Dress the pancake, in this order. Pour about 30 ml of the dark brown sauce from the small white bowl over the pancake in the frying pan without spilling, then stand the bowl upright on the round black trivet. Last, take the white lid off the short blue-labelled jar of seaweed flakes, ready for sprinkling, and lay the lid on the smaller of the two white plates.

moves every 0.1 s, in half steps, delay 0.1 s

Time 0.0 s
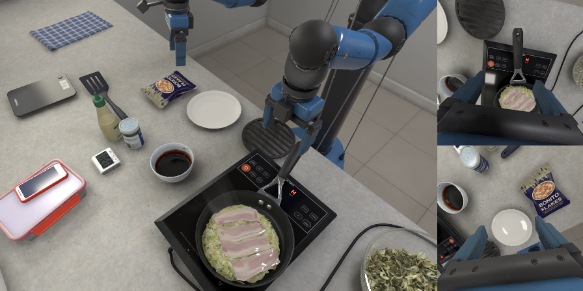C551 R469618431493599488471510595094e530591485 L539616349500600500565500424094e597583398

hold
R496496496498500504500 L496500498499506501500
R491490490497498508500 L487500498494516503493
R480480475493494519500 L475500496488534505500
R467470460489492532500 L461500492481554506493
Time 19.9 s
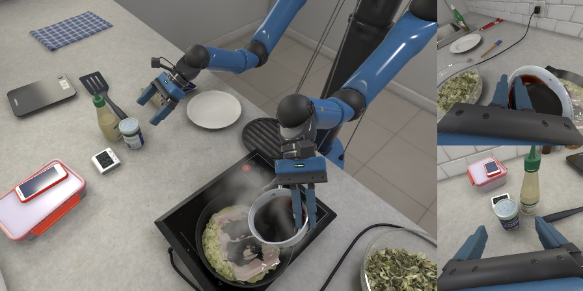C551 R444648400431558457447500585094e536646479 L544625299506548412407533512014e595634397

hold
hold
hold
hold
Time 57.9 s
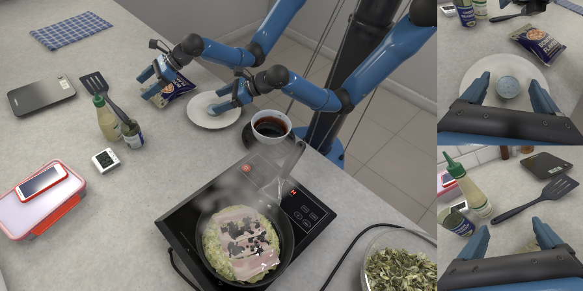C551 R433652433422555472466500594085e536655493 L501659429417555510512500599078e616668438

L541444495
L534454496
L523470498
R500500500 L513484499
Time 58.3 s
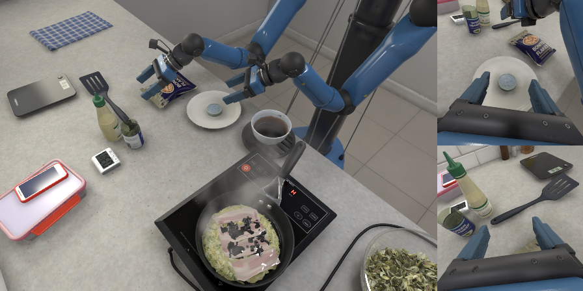C551 R434652433422555472466500594085e536655493 L508649429417556510512500599078e616668437

hold
L500498500
hold
hold
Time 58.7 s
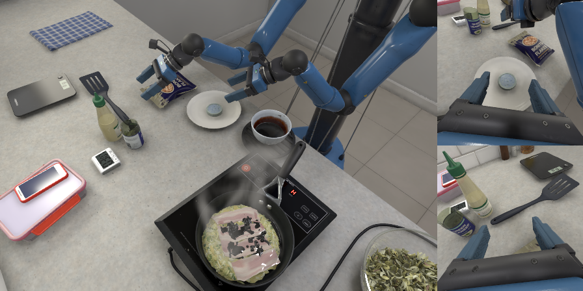C551 R433652433422555472466500594085e536655493 L509648428417556510513500599078e616668437

hold
hold
hold
hold
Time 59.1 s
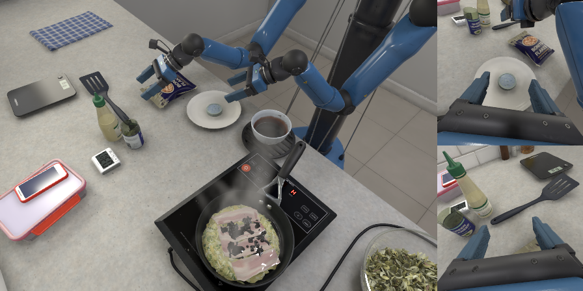C551 R433652433422555472466500594085e536655493 L509648428418556510513500599078e616668437

hold
hold
hold
hold
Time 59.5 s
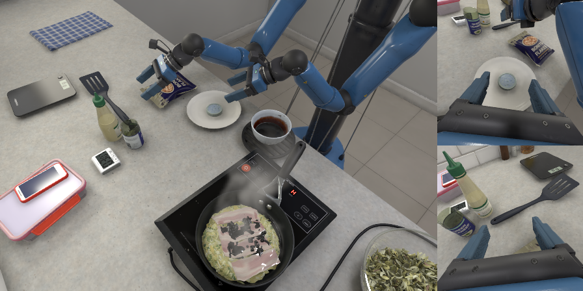C551 R433652433422555472466500594085e536655493 L509649428418556510513500599078e616668437

hold
hold
hold
hold
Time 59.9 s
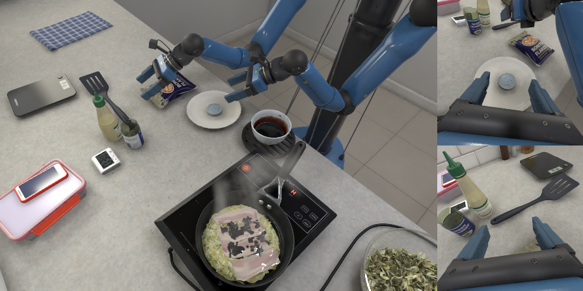C551 R433652433422555472466500594085e536655493 L509649428418556510513500599078e616668437

hold
hold
hold
hold
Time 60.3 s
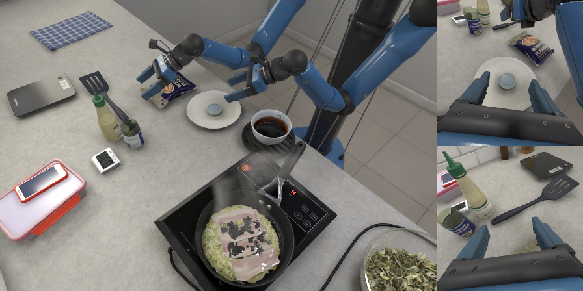C551 R433652433422555472466500594085e536655493 L509649428418556510513500599078e616668437

done
